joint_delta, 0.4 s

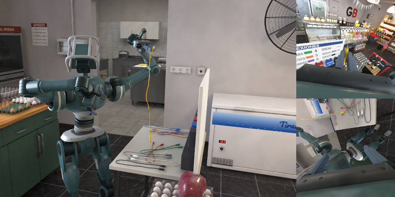R joints -61 141 74 79 -17 94 -172, 419 -114 412, -48 61 -62, 35 -52 -78, 110. L joints 146 63 -72 113 83 -94 48, 370 283 680, 97 -1 -25, -1 -100 0, 11. Torso joints 490. Base. Camera 1606 -738 771, -75 61 -24, 63 78 2

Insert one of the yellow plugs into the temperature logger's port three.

L483539539609536554552489 B500500500
